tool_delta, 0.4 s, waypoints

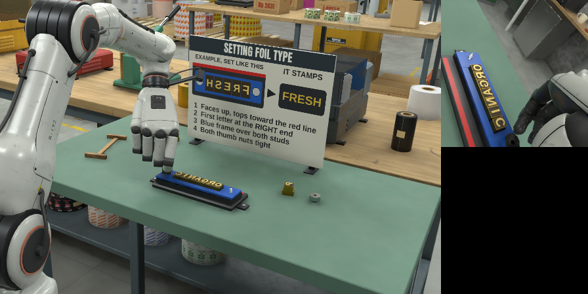R -113 513 1123, -2 100 1, 15 1 -99, 15, tips 25 41 154, 25 92 157, 9 62 103, -14 57 89, -31 56 81. Base. Camera 553, 2 37 93, 100 -4 0

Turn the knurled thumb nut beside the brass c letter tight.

R502503499498500398499t500500500i500499500m500500502r500500504l501500503 B500500500
